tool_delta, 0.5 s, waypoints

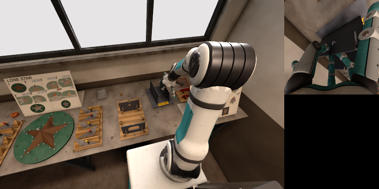R 187 621 618, -11 92 37, -96 1 -29, 18, tips 0 -16 145, 110 -36 131, 10 13 146, -11 15 146, -112 -36 130. Base. Camera 750, 0 76 65, 100 0 0

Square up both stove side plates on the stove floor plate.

R500500504500500500496t500503501i503499497m497497501r503497501l499500499 B500500500
